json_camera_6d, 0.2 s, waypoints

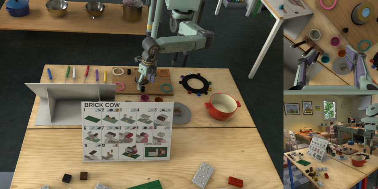R 19 -60 1422, -10 69 72, 66 -49 57, 84. Base. Camera 1139, 9 -70 -71
{"arm": {"position": [0.019, -0.060, 1.422], "rotation": [-0.744, -0.531, 0.407, 0.661, -0.492, 0.566], "gripper": 0.084}, "base": [0.000, 0.000, 0.000]}

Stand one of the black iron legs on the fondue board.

{"arm": {"position": [0.021, -0.025, 1.378], "rotation": [-0.745, -0.524, 0.413, 0.660, -0.487, 0.572], "gripper": 0.084}, "base": [0.000, 0.000, 0.000]}
